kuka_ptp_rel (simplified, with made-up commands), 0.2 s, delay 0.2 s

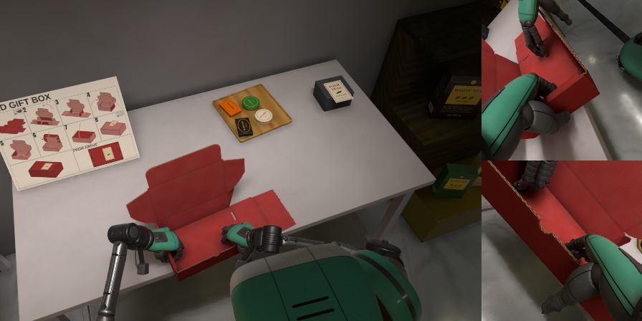R joints 26 42 -36 134 20 -85 44, 435 -115 16, 0 2 -100, 99 17 1, 96, tips 15 -7 125, 21 101 126, 2 108 125, -13 101 122, -28 99 105. L joints 67 29 -55 81 86 -84 -60, 529 68 26, 1 8 -100, 19 98 8, 3, tips 16 -42 123, 21 -61 124, 4 -60 122, -12 -61 119, -27 -63 109. Torso joints 189. Base. Camera -19 216 1174, 50 -37 -78, -59 -81 1

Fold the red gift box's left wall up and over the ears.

R: PTP_REL {A1 -0.07, A2 0.10, A3 -0.02, A4 0.08, A5 -0.01, A6 0.04, A7 0.07}
R: GRIP(77.9)
R: SET_middle({middle_x 0.7, middle_y -3.5, middle_z -0.4})
L: PTP_REL {A1 0.01, A2 -0.03, A3 0.00, A4 -0.06, A5 0.00, A6 -0.01, A7 -0.03}
L: GRIP(0.0)
